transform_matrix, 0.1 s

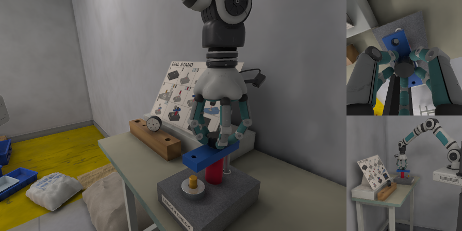R 661 -41 170, -1 0 -100, -79 -61 1, 45, tips 0 -31 147, 29 -10 147, 18 24 146, -18 24 147, -29 -9 147. Camera 470 -358 342, 26 91 -32, 96 -29 -2
matrix: 0.607 -0.794 -0.006 0.661 -0.794 -0.608 -0.001 -0.041 -0.003 0.006 -1.000 0.170; gripper: 0.045; thumb: 0.000 -0.031 0.147; index: 0.029 -0.010 0.147; middle: 0.018 0.024 0.146; ring: -0.018 0.024 0.147; little: -0.029 -0.009 0.147

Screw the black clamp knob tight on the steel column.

matrix: 0.891 -0.455 -0.003 0.661 -0.455 -0.891 0.000 -0.041 -0.003 0.001 -1.000 0.170; gripper: 0.044; index: 0.029 -0.010 0.146; ring: -0.018 0.025 0.147; little: -0.028 -0.009 0.146
